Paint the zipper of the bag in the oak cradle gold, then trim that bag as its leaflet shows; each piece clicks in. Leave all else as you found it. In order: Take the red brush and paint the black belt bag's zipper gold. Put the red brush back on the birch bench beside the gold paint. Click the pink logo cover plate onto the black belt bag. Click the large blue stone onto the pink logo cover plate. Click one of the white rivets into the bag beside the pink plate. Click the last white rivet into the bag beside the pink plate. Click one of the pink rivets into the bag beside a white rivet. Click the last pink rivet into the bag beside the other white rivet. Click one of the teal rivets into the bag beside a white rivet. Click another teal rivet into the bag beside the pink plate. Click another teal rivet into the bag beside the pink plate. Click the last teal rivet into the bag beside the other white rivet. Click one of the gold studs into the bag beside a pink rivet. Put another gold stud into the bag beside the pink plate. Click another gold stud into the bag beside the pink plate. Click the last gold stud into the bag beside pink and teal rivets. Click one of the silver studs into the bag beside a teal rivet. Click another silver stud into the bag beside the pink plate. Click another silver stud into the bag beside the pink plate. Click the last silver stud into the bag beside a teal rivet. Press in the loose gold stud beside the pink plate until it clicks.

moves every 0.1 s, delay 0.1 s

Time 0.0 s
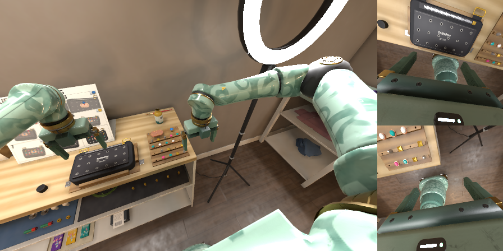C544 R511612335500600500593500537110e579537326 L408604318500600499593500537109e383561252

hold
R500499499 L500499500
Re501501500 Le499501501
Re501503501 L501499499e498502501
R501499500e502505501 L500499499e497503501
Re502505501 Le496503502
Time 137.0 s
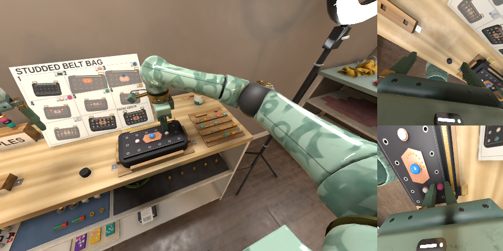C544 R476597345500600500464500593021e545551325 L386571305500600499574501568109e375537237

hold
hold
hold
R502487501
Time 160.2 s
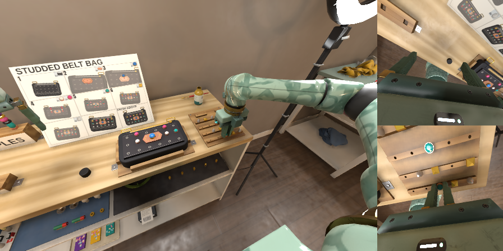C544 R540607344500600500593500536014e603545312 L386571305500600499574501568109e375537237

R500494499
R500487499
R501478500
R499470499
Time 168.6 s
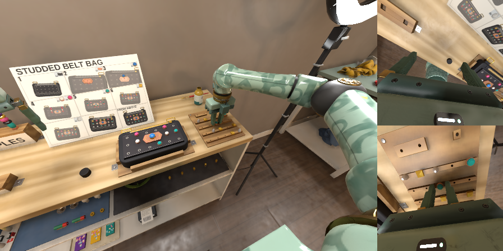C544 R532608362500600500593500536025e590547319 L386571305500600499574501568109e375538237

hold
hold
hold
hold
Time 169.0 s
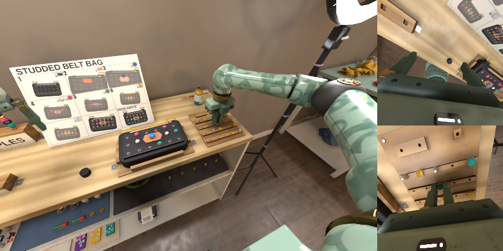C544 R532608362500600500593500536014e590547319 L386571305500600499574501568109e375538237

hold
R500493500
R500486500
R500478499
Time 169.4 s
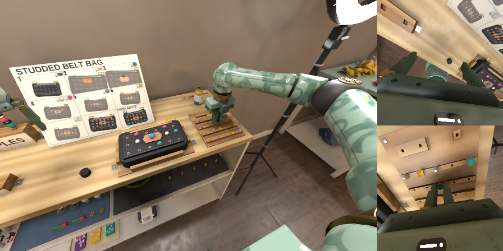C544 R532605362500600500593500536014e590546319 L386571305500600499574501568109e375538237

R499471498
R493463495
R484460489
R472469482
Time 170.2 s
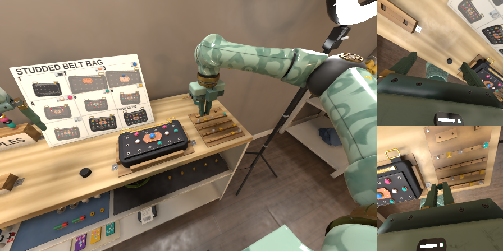C544 R511585349501600500593499536014e578534323 L386571305500600499574501568109e375538237

R456499472
R457500472
R457500472
R457499472
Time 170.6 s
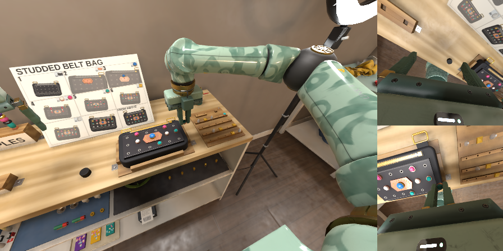C544 R494586339501600501593499536014e567532325 L386571305500600499574501568109e375538237

R457499473
R457499473
R459500473
R467504478e469506496
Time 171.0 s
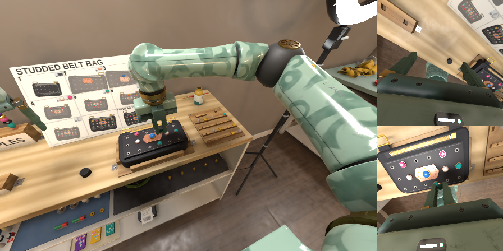C544 R473586326501600501593499536014e544529324 L386571305500600499574501568109e375538237

R477508485499500501500e478509497
R489509493
R497507497
R500506499
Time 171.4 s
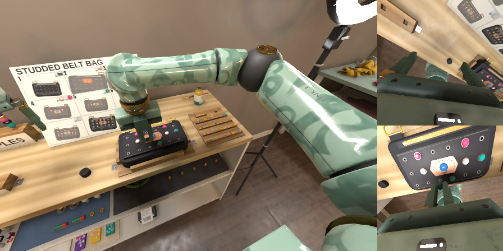C544 R466589322500600500593500536014e538531323 L386571305500600499574501568109e375537237

R501505500
hold
hold
hold
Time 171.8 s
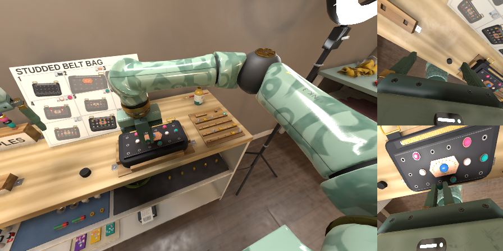C544 R466591322500600500593500536014e538533324 L386571305500600499574501568109e375537237

R500504500
R501509500
R501510499
R500508499
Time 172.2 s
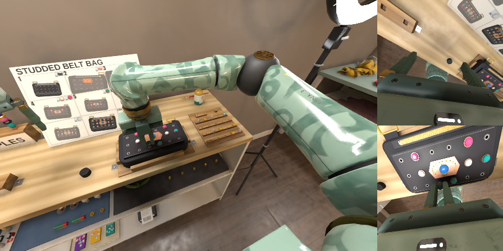C544 R466593322500600500593500536014e538534324 L386571305500600499574501568109e375537237

R500506499
R500505500
hold
hold
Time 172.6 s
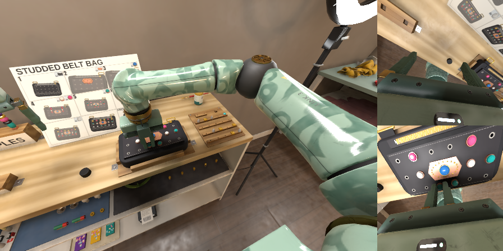C544 R466596322500600500593500536014e538536324 L386571305500600499574501568109e375538237

hold
R501504500
R501508500
R500508500
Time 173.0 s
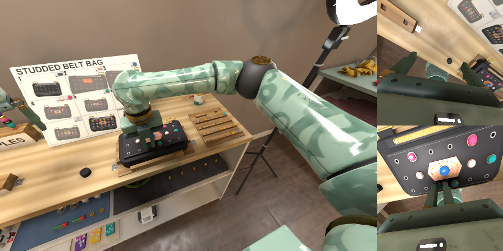C544 R466597322500600500593500536014e538537324 L386571305500600499574501568109e375538237

R500509500
hold
R501507500
R501502500
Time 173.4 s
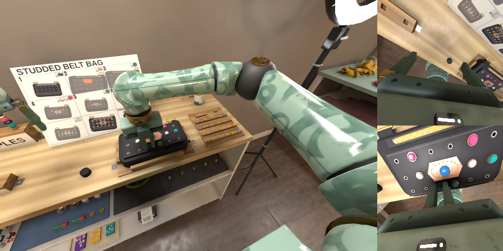C544 R466597322500600500593500536014e538537324 L386571305500600499574501568109e375538238

R501498500
R500497500
R500497500
hold
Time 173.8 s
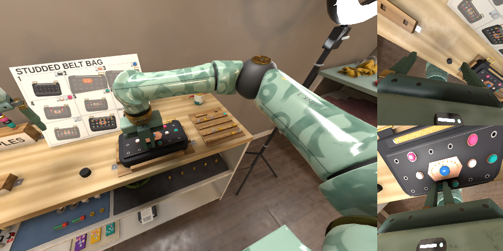C544 R466597321500600499593500536014e538536324 L386571305500600499574501568109e375537237

hold
R501500500
R501501500501500500510
R500500500501500500507
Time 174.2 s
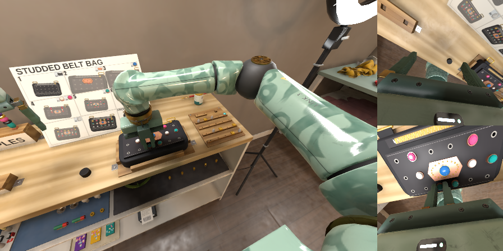C544 R466597322500600500593500536014e538536324 L386571305500600499574501568109e375537237

R500500500
hold
hold
hold
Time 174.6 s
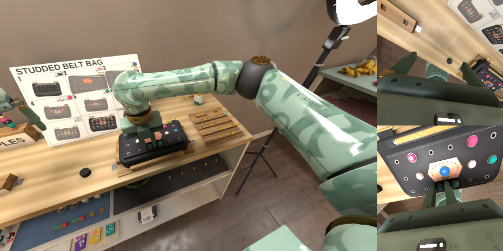C544 R466597322500600500593500536021e538536324 L386571305500600499574501568109e375537237

R503486501
R508474505500500500504
R523480515
R537493525
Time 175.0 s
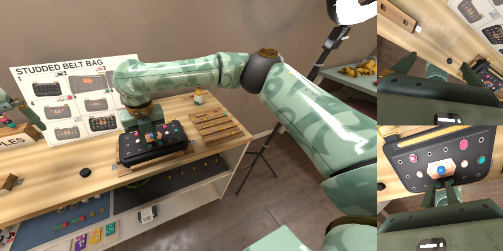C544 R471590325500600500593500536025e543532325 L386571305500600499574500568109e375538238

R544499531
R544500532e540507503
R543499531e537509501
R543500531e536506498
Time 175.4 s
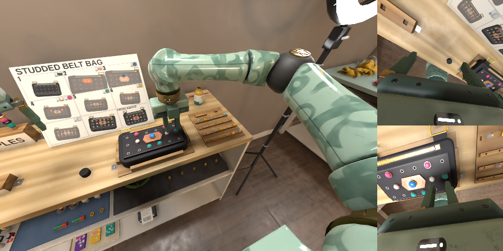C544 R490589339500600500593500536025e561535326 L386571305500600499574501568109e375537237

R544500531e535503496
R544500531e532504495
R544500531e528507495
R544500531e526505494
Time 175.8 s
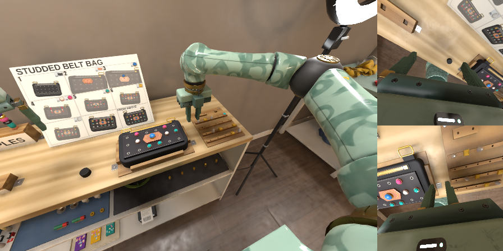C544 R507590351500600500593500536025e573536325 L386571305500600499574501568109e375538237

R544500531
R544499531
R544499531
R543501531
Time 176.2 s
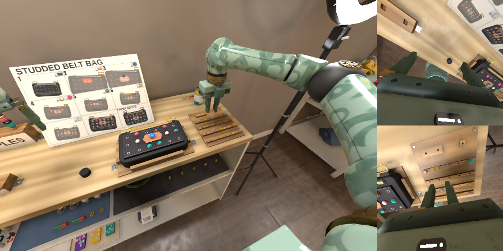C544 R527590365500600499593501536025e583538322 L386571305500600499574501568109e375537237

R541508529
R536515525
R523521517
R510524508
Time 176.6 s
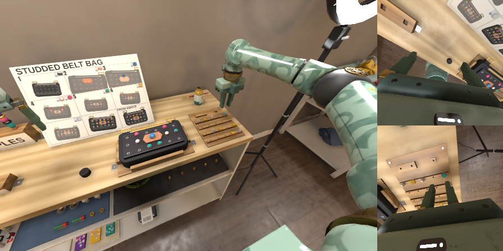C544 R544594377500600499593501536025e588541320 L386571305500600499574501568109e375537237

R502519502
R500511500
R500504500501500500500
hold
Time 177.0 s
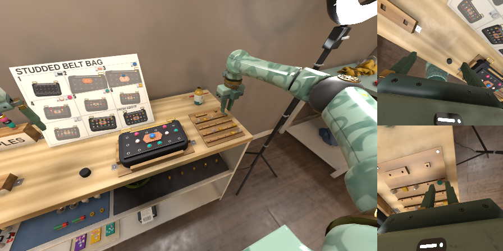C544 R545602378500600499593500536025e588545320 L386571305500600499574501568109e375537237

hold
R500506499
R500513500
R500513500
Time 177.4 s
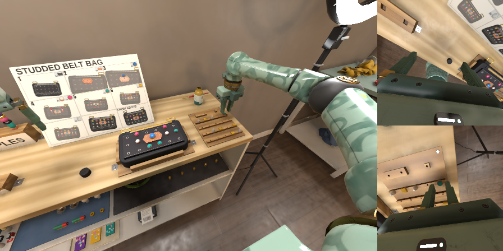C544 R545605378500600500593500536025e588547320 L386571305500600499574501568109e375537237

R500510500
R500505499
hold
hold
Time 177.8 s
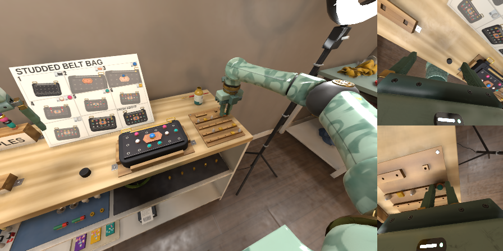C544 R545608378500600500593500536025e588548320 L386571305500600499574501568109e375537237

R500499500500500500482
hold
hold
hold
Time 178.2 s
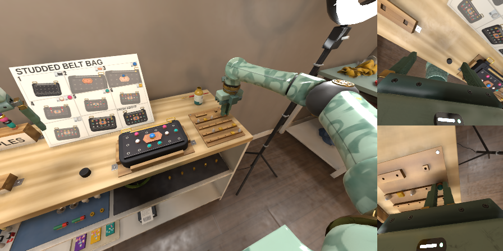C544 R545608378500600500593500536015e587548320 L386571305500600499574501568109e375537237

hold
hold
R500494499
R500487499
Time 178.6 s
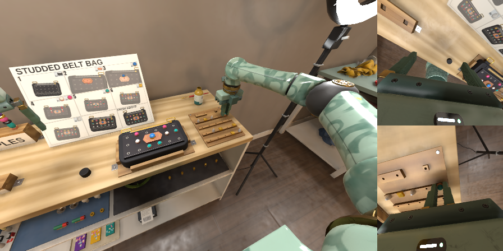C544 R545607378500600500593500536014e587548320 L386571305500600499574501568109e375537237

R500477499
R499470499
R492463495
R483460490
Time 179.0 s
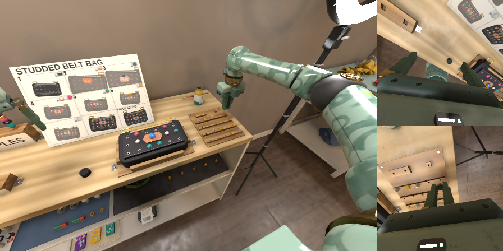C544 R544597378500600500593500536014e588544320 L386571305500600499574501568109e375537237

R471470483
R461483477
R456494475
R455498475
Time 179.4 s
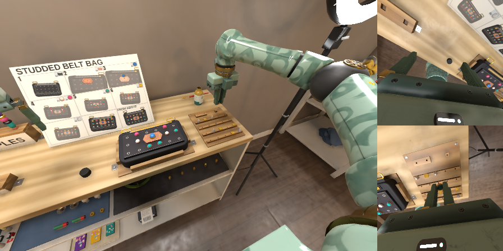C544 R528586369500600500593499536014e582537322 L386571305500600499574501568109e375537237

R455499474
R456500474
R455500474
R455499474
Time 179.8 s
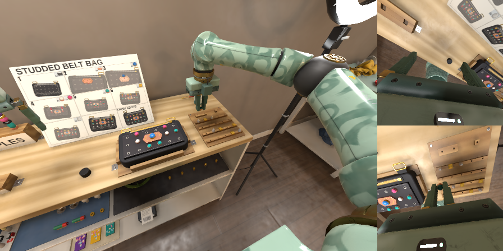C544 R510586359500600500593500536014e575536324 L386571305500600499574501568109e375537237

R455499474
R456499474
R456499474
R455500475
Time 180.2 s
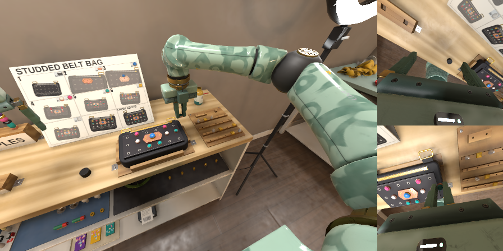C544 R490585348500600500593499536014e561533326 L386571305500600499574501568109e375537237

R455500475
R455499475
R456499474
R456499474
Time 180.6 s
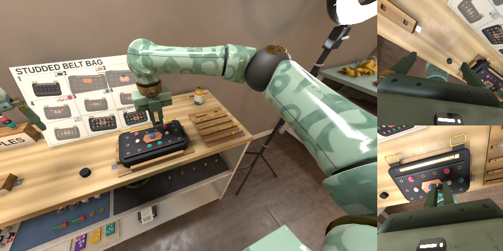C544 R470585337501600500593499536014e543531325 L386571305500600499574501568109e375537237

R456499475
R457501476
R465505480
R476508485
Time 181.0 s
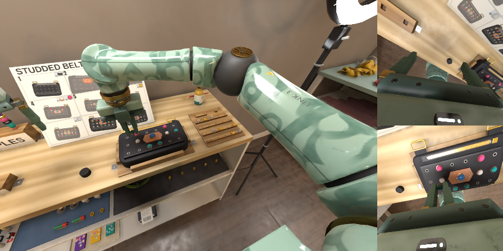C544 R451586326501600500593499536014e524531318 L386571305500600499574501568109e375537237

R488508493
R497507498
R501506500
R501505500
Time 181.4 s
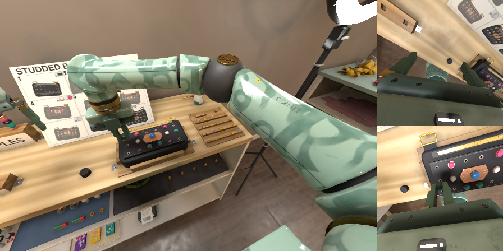C544 R446590323500600500593500536014e518533315 L386571305500600499574501568109e375537237

hold
hold
hold
R500504499
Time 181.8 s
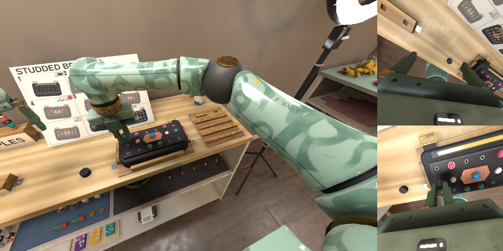C544 R446591324500600500593500536014e518534316 L386571305500600499574501568109e375537237

R500509499
R500510500
R501508500
R501506499
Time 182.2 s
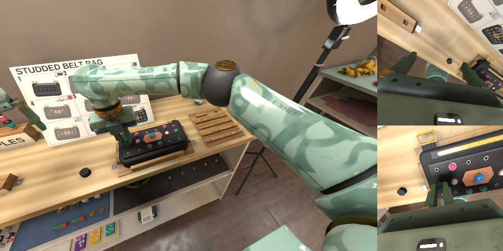C544 R446594324500600500593500536014e518536316 L386571305500600499574501568109e375537237

R500504499
R500502500
hold
hold
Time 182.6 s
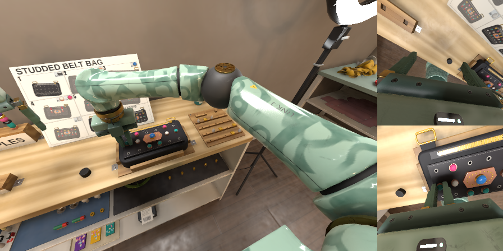C544 R446596324500600500593500536014e518537316 L386571305500600499574501568109e375537237

hold
R500503499
R500507499
R500507499
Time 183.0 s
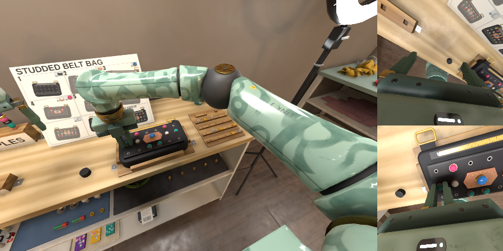C544 R446597324500600501593500536014e518538316 L386571305500600499574501568109e375537237

R501507499499500500500
hold
R501505499
R501500499
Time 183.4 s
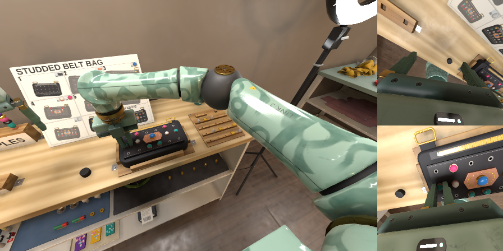C544 R446597324500600500593500536014e518538316 L386571305500600499574501568109e375538237

R501496499
R500495500
R500495500
hold
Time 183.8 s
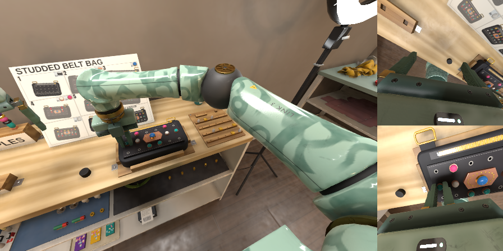C544 R446596324500600500593500536014e518538316 L386571305500600499574501568109e375537237

hold
R501500499
R501501499500500500510
R500501499500500499507
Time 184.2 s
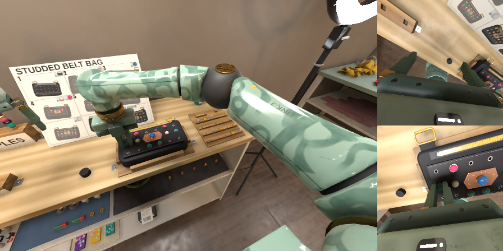C544 R446597323500600500593500536016e518538316 L386571305500600499574501568109e375537237

hold
hold
hold
R501499500
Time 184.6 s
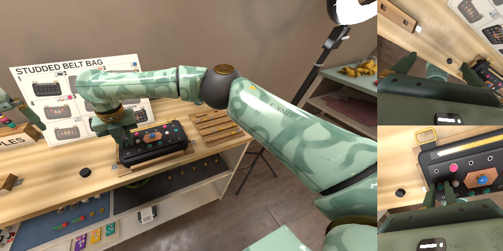C544 R446597323501600500593500536021e517538315 L386571305500600499574501568109e375537237

hold
hold
hold
R504486501
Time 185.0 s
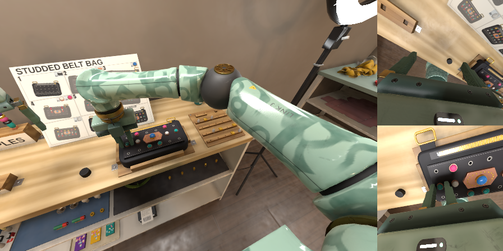C544 R446597324501600500593500536021e517538316 L386571305500600499574501568109e375537237

R510475505
R525481515
R539493523
R547499528500500500500
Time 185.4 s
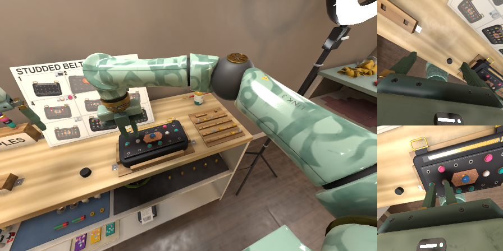C544 R456589330500600500593500536021e528533320 L386571305500600499574501568109e375537237

R548501529
R548501528
R548500528
R548500529
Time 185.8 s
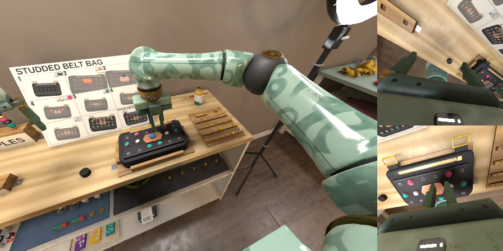C544 R475590341500600500593500536021e543534325 L386571305500600499574501568109e375537237

R548501529
R547500528
R547500528
R547500528
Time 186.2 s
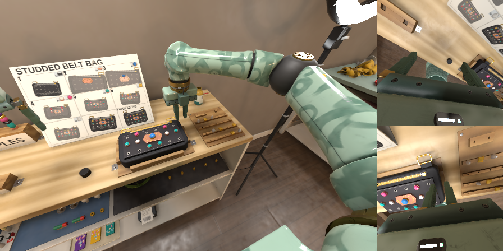C544 R495590353500600500593500536021e560535326 L386571305500600499574501568109e375537237

R546501528
R544506527
R540514524501500500500
R526521515
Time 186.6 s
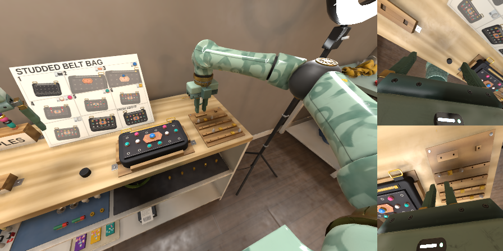C544 R515592366500600499593500536021e573538325 L386571305500600499574501568109e375537237

R512525507
R504519502
R501510500
R500504499
